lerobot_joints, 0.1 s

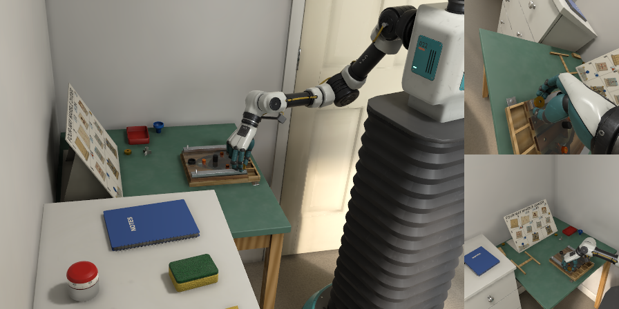R joints -1 32 96 49 -62 -31, 427 -353 64, 0 -1 -100, 86 50 -1, 27, tips 15 26 125, 24 68 126, 6 68 126, -10 40 66, -21 40 59. Torso joints 453. Base. Camera 1251 977 978, -44 -75 -49, -88 48 6
{"j1.pos": -1.0, "j2.pos": 31.7, "j3.pos": 96.1, "j4.pos": 48.9, "j5.pos": -61.7, "j6.pos": -31.0, "grip.pos": 28, "thumb_x.pos": 14.7, "thumb_y.pos": 25.8, "thumb_z.pos": 124.6, "index_x.pos": 23.5, "index_y.pos": 67.6, "index_z.pos": 125.9, "middle_x.pos": 6.1, "middle_y.pos": 68.0, "middle_z.pos": 125.8, "ring_x.pos": -9.8, "ring_y.pos": 40.0, "ring_z.pos": 66.0, "little_x.pos": -21.2, "little_y.pos": 39.6, "little_z.pos": 58.8, "t1.pos": 452.7, "forward.pos": 0.0, "left.pos": 0.0, "turn_left.pos": 0.0}

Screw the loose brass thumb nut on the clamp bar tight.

{"j1.pos": 8.1, "j2.pos": 33.2, "j3.pos": 85.8, "j4.pos": 64.4, "j5.pos": -75.5, "j6.pos": -60.9, "grip.pos": 28, "thumb_x.pos": 14.5, "thumb_y.pos": 25.0, "thumb_z.pos": 124.5, "index_x.pos": 23.5, "index_y.pos": 67.6, "index_z.pos": 125.9, "middle_x.pos": 6.0, "middle_y.pos": 67.3, "middle_z.pos": 125.6, "ring_x.pos": -9.8, "ring_y.pos": 40.2, "ring_z.pos": 65.5, "little_x.pos": -20.9, "little_y.pos": 39.6, "little_z.pos": 58.8, "t1.pos": 452.7, "forward.pos": 0.0, "left.pos": 0.0, "turn_left.pos": 0.0}
